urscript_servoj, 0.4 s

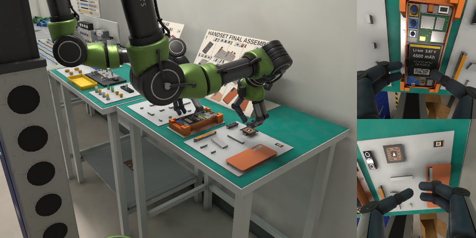R joints 10 4 93 40 -101 87, 482 -220 77, 0 0 -100, 0 -100 0, 10, tips 0 -14 130, 12 12 131, -12 13 131. L joints -22 -2 93 38 -76 107, 422 9 39, 1 -1 -100, 0 -100 1, 52, tips 0 35 133, 12 -34 134, -12 -34 134. Torso joints 735. Base. Camera -229 -817 527, 54 73 -43, 80 -60 -2
servoj([0.1695, 0.0628, 1.6222, 0.6997, -1.7667, 1.5103]) # right
rq_move(235) # right
set_thumb([0.000, -0.014, 0.130]) # right
set_index([0.012, 0.012, 0.131]) # right
set_middle([-0.012, 0.013, 0.131]) # right
servoj([-0.3873, -0.0385, 1.6189, 0.6682, -1.3251, 1.8717]) # left
rq_move(149) # left
set_thumb([0.000, 0.035, 0.133]) # left
set_index([0.012, -0.034, 0.134]) # left
set_middle([-0.012, -0.034, 0.134]) # left
set_torso([0.735])
set_base([0.000, 0.000, 0.0000])

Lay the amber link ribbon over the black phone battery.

servoj([0.1695, 0.0648, 1.6184, 0.6995, -1.7659, 1.5097]) # right
rq_move(236) # right
set_index([0.012, 0.012, 0.130]) # right
servoj([-0.3629, -0.1630, 1.7653, 0.6700, -1.3581, 1.8679]) # left
rq_move(148) # left
set_thumb([0.000, 0.035, 0.132]) # left
set_index([0.012, -0.034, 0.133]) # left
set_middle([-0.012, -0.034, 0.133]) # left
